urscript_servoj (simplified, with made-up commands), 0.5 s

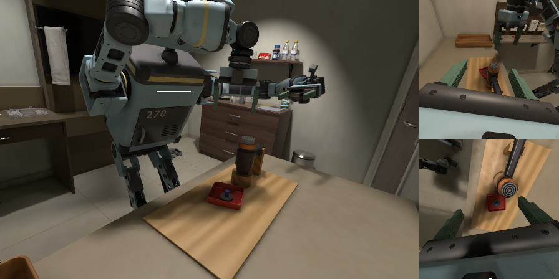R joints 156 7 -105 82 -54 87 122, 485 14 272, 1 0 -100, 80 60 1, 110. L joints 120 58 -80 78 -17 73 95, 566 244 315, 0 -98 -19, -99 3 -16, 84. Torso joints 364. Base. Camera 890 -497 375, -66 68 -32, 69 72 9
right: servoj([2.7151, 0.1203, -1.8373, 1.4230, -0.9486, 1.5101, 2.1323])
right: rq_move(0)
left: servoj([2.1000, 1.0197, -1.3905, 1.3599, -0.2943, 1.2826, 1.6541])
left: rq_move(61)
set_torso([0.364])
set_base([0.000, 0.000, 0.0000])

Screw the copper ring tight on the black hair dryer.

halt
